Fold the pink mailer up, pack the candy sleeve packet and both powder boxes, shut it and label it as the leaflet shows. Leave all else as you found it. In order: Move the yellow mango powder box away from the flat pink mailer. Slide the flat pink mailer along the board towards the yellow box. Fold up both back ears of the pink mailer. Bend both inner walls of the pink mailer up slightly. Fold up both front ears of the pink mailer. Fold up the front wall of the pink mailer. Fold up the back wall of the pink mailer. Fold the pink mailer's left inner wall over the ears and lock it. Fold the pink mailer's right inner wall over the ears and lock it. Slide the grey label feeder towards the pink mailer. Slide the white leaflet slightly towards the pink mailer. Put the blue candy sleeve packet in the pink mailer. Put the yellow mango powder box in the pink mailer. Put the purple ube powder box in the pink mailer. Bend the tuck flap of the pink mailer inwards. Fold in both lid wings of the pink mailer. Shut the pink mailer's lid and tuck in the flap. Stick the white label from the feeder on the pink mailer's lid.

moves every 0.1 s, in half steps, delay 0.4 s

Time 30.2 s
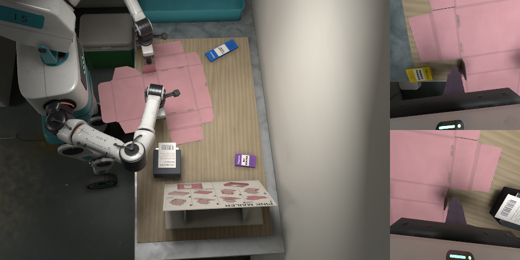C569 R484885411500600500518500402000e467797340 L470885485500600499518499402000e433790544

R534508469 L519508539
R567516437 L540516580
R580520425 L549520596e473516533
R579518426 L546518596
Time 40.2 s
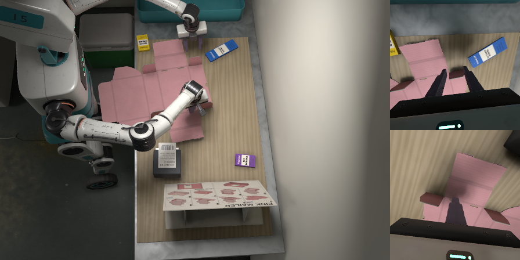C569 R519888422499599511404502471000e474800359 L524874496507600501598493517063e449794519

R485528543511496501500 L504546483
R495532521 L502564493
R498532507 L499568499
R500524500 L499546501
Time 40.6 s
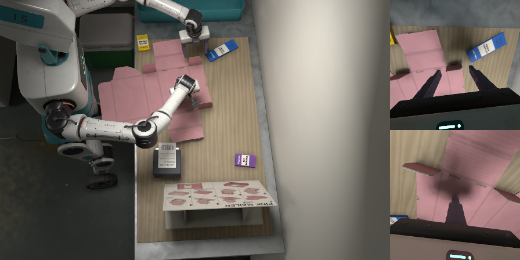C569 R510893443495596527406504467000e476806363 L527875488507600501598493518088e452795512

hold
hold
L503502500
hold
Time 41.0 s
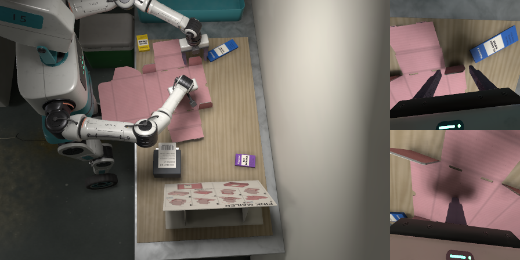C569 R509897447495595530406506466000e476810365 L526888487507600502598493518088e453802510

hold
L504502502
L507504502
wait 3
L485492498500500503500
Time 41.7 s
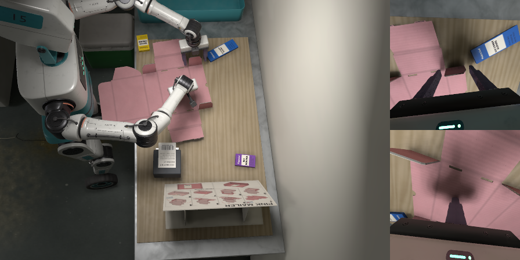C569 R509897447495595530406506466000e476810365 L527889487507600502598492518088e453803510

L468484494
L462476494498500504500
L462474494498500507500
L455478492498500510500
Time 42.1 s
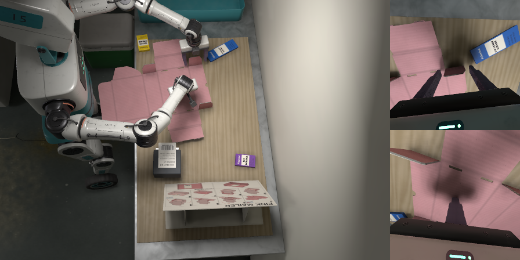C569 R509897447495595530406506466000e476810365 L527889487507600502598493518088e454804509

L449484492497500511500
L445492490498500513500
L444500489498500513500
L442510490498500513500
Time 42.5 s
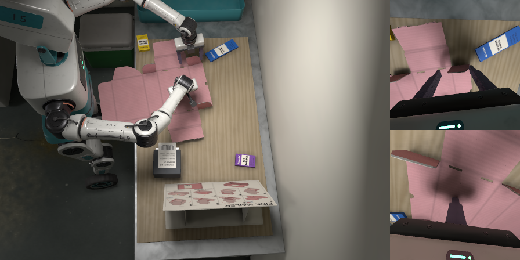C569 R509897447495595530406505466000e476810365 L520883486506600501598494518089e451796515

L442520490498500513500
L444530492498500515500e497500508
L451538493498500515500e500504503
L470536497e504512502
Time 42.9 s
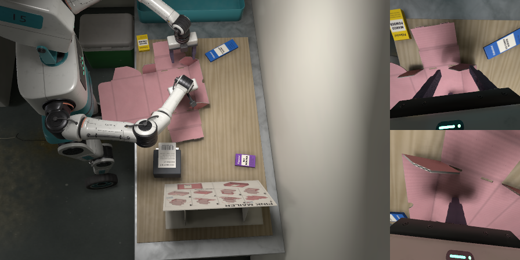C569 R509897447495595530406506466000e476810365 L511879484502600500598498518089e448790521

hold
hold
L500526503
R501516501500502503540
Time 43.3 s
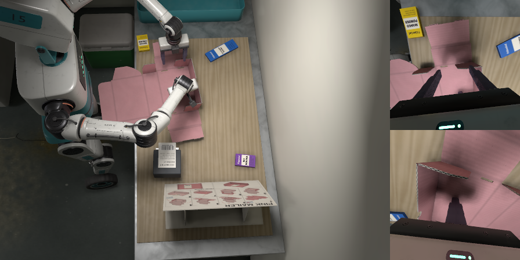C569 R509897447495595530406506466000e476810365 L500880482498600500598502519088e445787524

R507480505500512506500
R515438511500522508500
R523414528500522508500
R525422545498518507500
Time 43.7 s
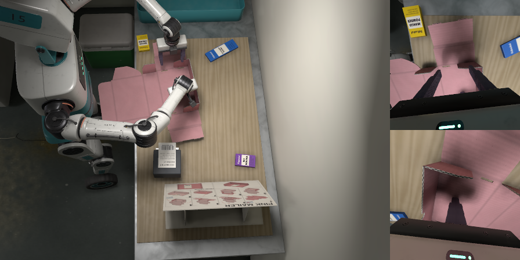C569 R509897447495595530406506466000e476810366 L498880481498600499598502519088e445787524

R529440568
R536456578
R548488559
R558520528500500500460
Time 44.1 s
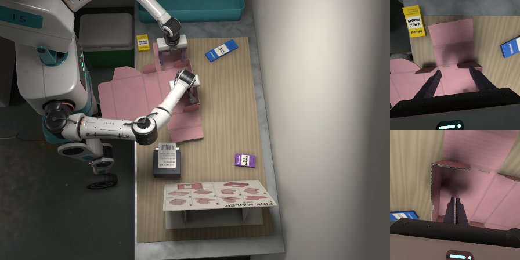C569 R511885450495595531403502478015e476804367 L498880481498600499598502519088e445786525

R542544508
R520552501
R507540499
R503524500 L500524503
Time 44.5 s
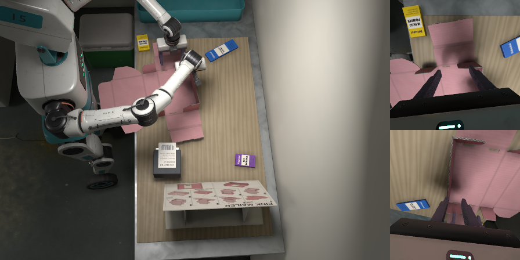C569 R518876464494595530402500481040e476803385 L498880481498600499598502519088e445786524

R501514499 L500518503
L500504503500502503500
L494474500500504497500
R501512499 L479446495500508492500
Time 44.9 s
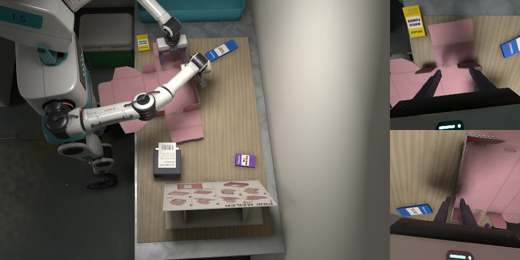C569 R523884465494595530402500481021e475810391 L498880481498600499598502519088e445786524

L444456483503516489500
L415486475505524490500
R500512500 L404502474503528492500
R500514500 L408508476502526493500
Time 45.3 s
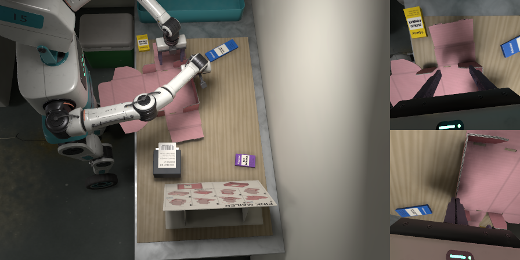C569 R523885465494595530402499482002e475810391 L497878481498600500598502518088e444784525

R500518500 L434526481502518496500
R500522500 L467550490501510499500
R500528500 L489568497
R500534500 L500570500e525526483
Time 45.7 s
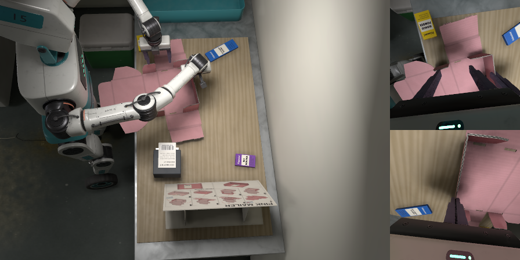C569 R523884465494595531402500482002e475810391 L481872477508600502600492502088e436774531

L506544500
L506516500
R500536500
hold
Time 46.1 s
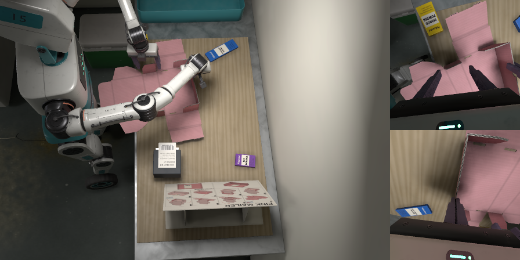C569 R523884465494595531402500482002e475810391 L471882474511599502599490492088e437775530

L507500502499500499500
L522490507500496494500
L539478510501490489500
L546470512501486486500
